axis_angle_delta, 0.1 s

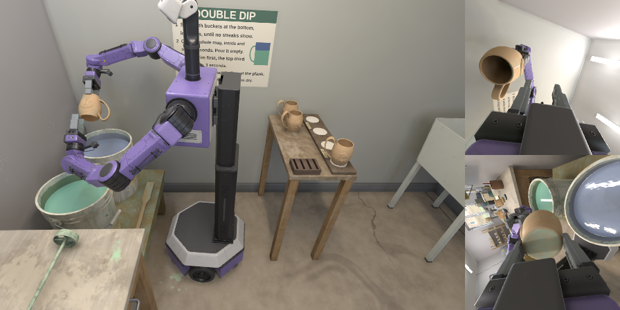R 611 -149 1037, -15 79 -59, 12 -58 -81, 78. L 574 61 1022, 15 -78 60, -12 59 80, 44. Base. Camera -150 1066 1629, 1 -80 -60, -100 -5 5

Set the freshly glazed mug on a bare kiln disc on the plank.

right position: -0.1 0.5 0.9; rotation: 0.98 0.19 0.00 12.4; gripper: 6.8
left position: 0.5 -2.9 0.6; rotation: 0.97 0.18 0.15 3.3
